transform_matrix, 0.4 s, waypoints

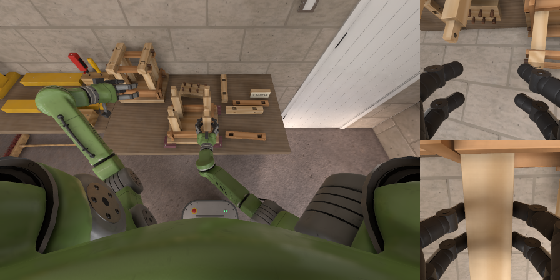R 544 16 147, 99 0 -14, 0 100 0, 39, tips 18 -28 146, 18 27 147, -18 27 147, -18 -28 147. L 582 341 348, 76 -38 -53, 36 92 -14, 55, tips 18 36 146, 18 -35 147, -18 -36 146, -18 36 146. Base. Head 0 63. Camera 95 1 822, 45 0 -89, 0 -100 0
right matrix: -0.139 0.002 0.990 0.544 -0.004 1.000 -0.002 0.016 -0.990 -0.004 -0.139 0.147; gripper: 0.039; thumb: 0.018 -0.028 0.146; index: 0.018 0.027 0.147; middle: -0.018 0.027 0.147; ring: -0.018 -0.028 0.147
left matrix: -0.543 0.363 0.757 0.582 0.087 0.921 -0.379 0.341 -0.835 -0.140 -0.532 0.348; gripper: 0.055; thumb: 0.018 0.036 0.146; index: 0.018 -0.035 0.147; middle: -0.018 -0.036 0.146; ring: -0.018 0.036 0.146
base: 0.000 0.000 0.000
head: 0.000 1.100

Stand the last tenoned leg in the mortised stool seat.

right matrix: -0.140 0.001 0.990 0.544 -0.005 1.000 -0.002 0.016 -0.990 -0.006 -0.140 0.146; gripper: 0.045; thumb: 0.018 -0.031 0.146; index: 0.018 0.030 0.146; middle: -0.018 0.030 0.146; ring: -0.018 -0.030 0.146
left matrix: -0.545 0.362 0.756 0.582 0.088 0.921 -0.378 0.341 -0.834 -0.140 -0.534 0.348
